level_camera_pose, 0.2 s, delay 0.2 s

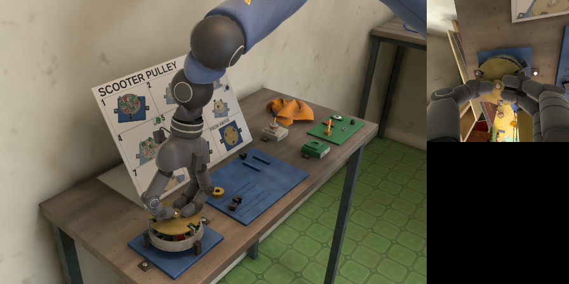R -75 560 656, -15 98 -14, 74 20 64, 13, tips 0 -19 159, 15 17 159, -15 16 160. Base. Camera 642, 0 51 86, 100 -1 0
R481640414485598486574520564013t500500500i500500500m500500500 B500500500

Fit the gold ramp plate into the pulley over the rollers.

R481643414487598487574519565000t500512493i500490495m500491495
